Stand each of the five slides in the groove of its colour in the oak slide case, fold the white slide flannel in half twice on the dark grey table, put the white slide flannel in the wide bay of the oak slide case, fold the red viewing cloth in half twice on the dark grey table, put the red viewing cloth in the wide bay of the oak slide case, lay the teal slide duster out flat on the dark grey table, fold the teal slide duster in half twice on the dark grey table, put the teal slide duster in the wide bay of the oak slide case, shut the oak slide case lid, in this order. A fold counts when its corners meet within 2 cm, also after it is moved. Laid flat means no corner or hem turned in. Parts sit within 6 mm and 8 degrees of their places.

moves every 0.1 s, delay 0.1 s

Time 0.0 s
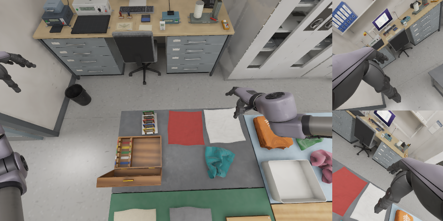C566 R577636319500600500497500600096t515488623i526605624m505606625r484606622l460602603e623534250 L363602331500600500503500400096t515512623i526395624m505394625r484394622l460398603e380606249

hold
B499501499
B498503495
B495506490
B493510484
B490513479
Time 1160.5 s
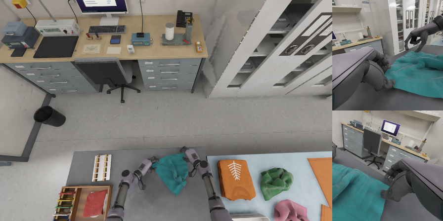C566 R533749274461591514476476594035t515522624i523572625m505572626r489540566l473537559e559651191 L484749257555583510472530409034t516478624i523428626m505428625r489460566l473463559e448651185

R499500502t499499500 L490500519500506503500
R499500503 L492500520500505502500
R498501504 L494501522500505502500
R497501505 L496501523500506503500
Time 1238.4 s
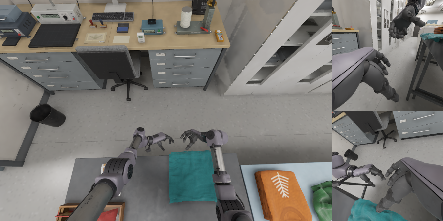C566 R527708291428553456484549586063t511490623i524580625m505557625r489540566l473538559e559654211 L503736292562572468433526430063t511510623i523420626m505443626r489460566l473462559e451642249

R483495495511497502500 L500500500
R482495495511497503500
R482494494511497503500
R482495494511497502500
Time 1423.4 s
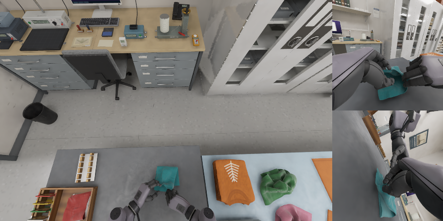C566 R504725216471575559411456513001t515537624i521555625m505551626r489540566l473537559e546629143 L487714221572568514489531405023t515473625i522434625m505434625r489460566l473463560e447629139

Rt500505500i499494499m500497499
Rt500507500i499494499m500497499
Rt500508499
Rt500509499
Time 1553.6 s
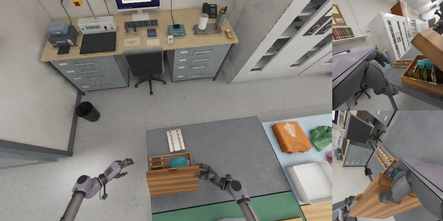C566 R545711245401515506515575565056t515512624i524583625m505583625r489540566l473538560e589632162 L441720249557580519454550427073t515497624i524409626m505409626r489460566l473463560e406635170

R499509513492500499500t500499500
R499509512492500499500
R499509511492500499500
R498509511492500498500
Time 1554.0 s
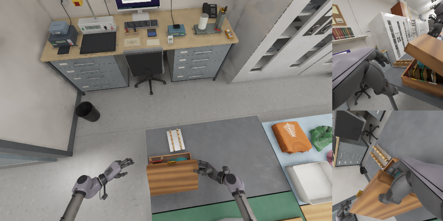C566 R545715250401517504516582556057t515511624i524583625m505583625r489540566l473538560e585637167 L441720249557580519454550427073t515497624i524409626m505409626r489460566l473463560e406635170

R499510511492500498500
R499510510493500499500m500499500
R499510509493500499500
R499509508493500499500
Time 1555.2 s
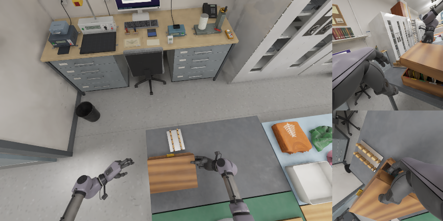C566 R544727260402520498519594530057t515511624i524583625m505583625r489540566l473538560e576647184 L441720249557580519454550427073t515497624i524409626m505409626r489460566l473463560e406635170

R500504502
hold
hold
hold
R500501501498500500500
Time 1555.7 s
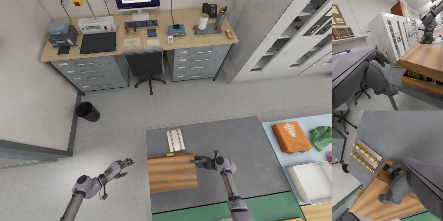C566 R543728261402521498519594527057t515511624i524583625m505583625r489540566l473538560e575647187 L441720249557580519454550427073t515497624i524409626m505409626r489460566l473463560e406635170

R500504501497500500500
R500506503496500499500i500498500
R500507503495500499500
R501507504494500499500
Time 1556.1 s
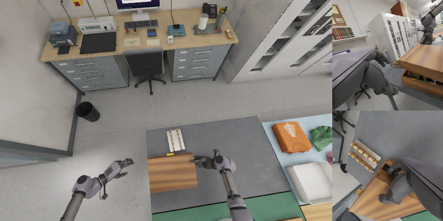C566 R543730261402521497520595523057t515511624i524583625m505583625r489540566l473538560e574648189 L441720249557580519454550427073t515497624i524409626m505409626r489460566l473463560e406635170

R501507504494500499500
R501507504495499499500
R501507504495500499500
R502507503495500499500
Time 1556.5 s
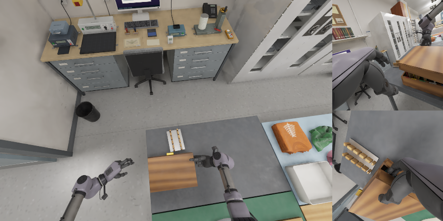C566 R543733263403522495521597515056t515511624i524582625m505583625r489540566l473538560e573649195 L440720249557580519454550427073t515497624i524409626m505409626r489460566l473463560e406635170

R502507503495500499500i500499500
R503506503496500499500
R504504502497500499500
R504503501m500498499
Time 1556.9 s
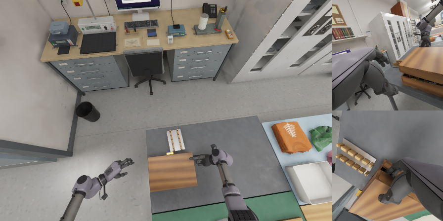C566 R544736264403522493521597508057t515511624i524582625m505583626r489540566l473538560e572650200 L440720249557580519454550427073t515497624i524409626m505409626r489460566l473463560e406635170

R503502501
R503502501
R503501501
R503501500
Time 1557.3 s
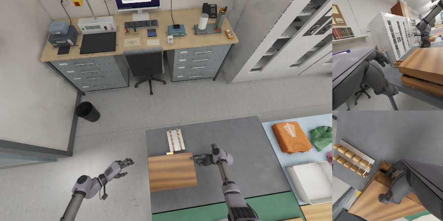C566 R545737265403522493522597507056t515511624i524582625m505583625r489540566l473538560e572650202 L440720249557580519454550427073t515497624i524409626m505409626r489460566l473463560e406635170

R502501500i500500499
R502501500m500498500
R502501500
R502502500i500500501
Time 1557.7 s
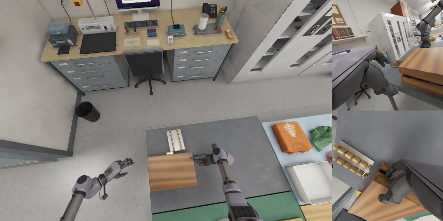C566 R546738265403522493522597507056t515511624i524582625m505583625r489540566l473538560e573650203 L441720249557580519454550427073t515497624i524409626m505409626r489460566l473463560e406635170

R502502500
R502501500
R502501500
R501502501
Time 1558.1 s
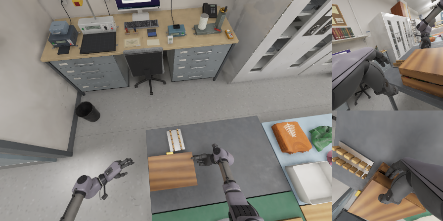C566 R547739265403522493522597507057t515511624i524583626m505583625r489540566l473538560e573650204 L441720249557580519454550427073t515497624i524409626m505409626r489460566l473463560e406635170

R500502501
R500502501
R501502501m500496500
hold
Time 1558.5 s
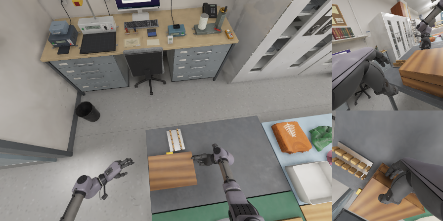C566 R548740265403523493522597507057t515511624i524583626m505584625r489540566l473538560e573650205 L441720249557580519454550427073t515497624i524409626m505409626r489460566l473463560e406635170

hold
hold
R505499500t500496500i500503500m500501500 L499499499t500504500i500497500m500496500
R511498501t500493500i501507500m500506499 L498498498t500507500i501493500m500493500
R515497501t500490500i501510500m500510499 L497497498t500510500i501491500m500490500
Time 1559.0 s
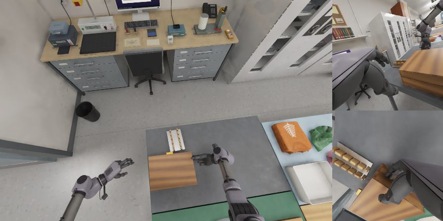C566 R548740265403522493522597507058t515510624i524583626m505583626r489540566l473538560e574650206 L440720249557580519454550427075t515498624i525408626m505408626r489460566l473463560e406635170

R516496501t500489500i501510500m500512500 L496497498t500510499m500490500
R516494500t500489500i501510500m500512500 L496496498t500508499i501493499m500492500
R517493500t500490499i501507500m500511500 L496496497
R518492499t500491499i501509499m500510500 L496496497
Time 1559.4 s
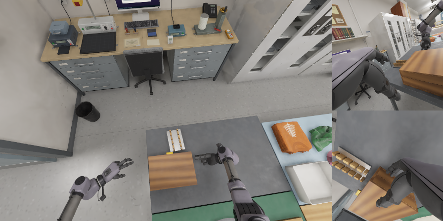C566 R555738266403523493522597507085t515497625i525597626m505596625r489540566l473538560e579649206 L439719248557580519454550427096t515510624i526398625m505396626r489460566l473463560e404634169

R518491500 L495495497
R518489500 L495495496i500499500
R517488500 L495496496
R516487499 L495496497
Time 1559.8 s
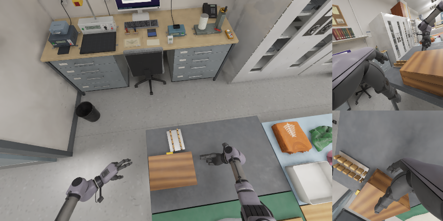C566 R563734266403523493522597507096t515488623i526605624m505606625r489540566l473538560e584647204 L437717246557580519454550427096t515512623i526394624m505394626r489460566l473463560e401631168

R516486499 L495495497
R515485499 L495495497
R514486498 L496496497
R512486498 L496496497
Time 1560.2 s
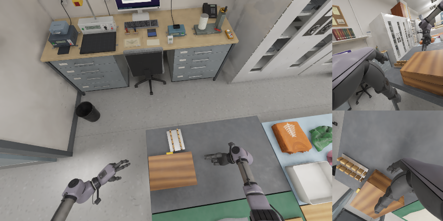C566 R570728265403523493522597507096t515488623i526605624m505606625r489540566l473538560e591644201 L435715245557580519454550427096t515512623i526395625m505394626r489460566l473463560e398629167

R511486499 L496497497
R509487499 L496497498
R508489499 L497497498
R504494499
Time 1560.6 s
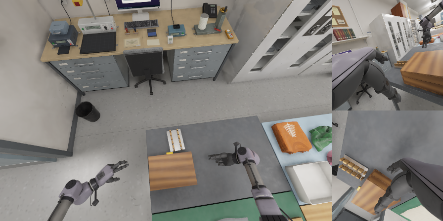C566 R575722265403523493522597507096t515488623i526605624m505606625r489540566l473538560e597641198 L433713244557580519454550427096t515512623i526395625m505394626r489460566l473463560e396627166

hold
R500500500
hold
hold
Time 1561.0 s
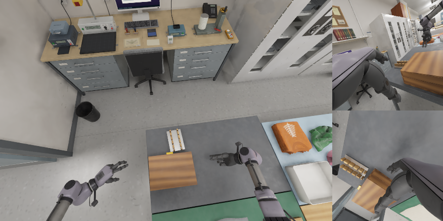C566 R576720264403523493522597507096t515488623i526605624m505606625r489540566l473538560e599640197 L433713243557580519454550427096t515512623i526395625m505394626r489460566l473463560e396626166

hold
hold
hold
hold
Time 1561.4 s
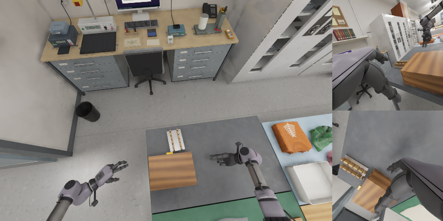C566 R576720264403523493522597507096t515488623i526605624m505606625r489540566l473538560e599640197 L433713243557580519454550427096t515512623i526395625m505394626r489460566l473463560e396626166

hold
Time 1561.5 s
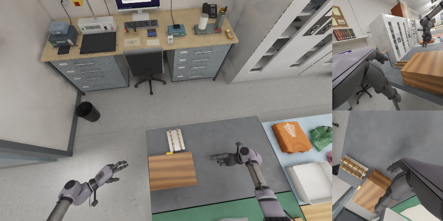C566 R576720264403523493522597507096t515488623i526605624m505606625r489540566l473538560e599640197 L433713243557580519454550427096t515512623i526395625m505394626r489460566l473463560e396626166

hold
hold
hold
hold
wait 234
done
